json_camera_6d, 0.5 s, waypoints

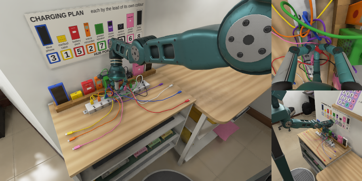R -99 -9 827, -1 73 68, 0 -68 73, 14, tips 0 -14 151, 14 8 152, -14 8 152. Base. Camera 592, 1 -74 -67
{"arm": {"position": [-0.099, -0.009, 0.827], "rotation": [-1.000, -0.011, -0.005, 0.004, -0.678, 0.735], "gripper": 0.014, "thumb": [0.000, -0.014, 0.151], "index": [0.014, 0.008, 0.152], "middle": [-0.014, 0.008, 0.152]}, "base": [0.000, 0.000, 0.000]}

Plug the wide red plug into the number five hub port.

{"arm": {"position": [-0.100, -0.012, 0.824], "rotation": [-1.000, -0.013, -0.005, 0.005, -0.678, 0.735], "gripper": 0.000, "thumb": [0.000, -0.011, 0.149], "index": [0.005, 0.003, 0.148], "middle": [-0.006, 0.004, 0.148]}, "base": [0.000, 0.000, 0.000]}
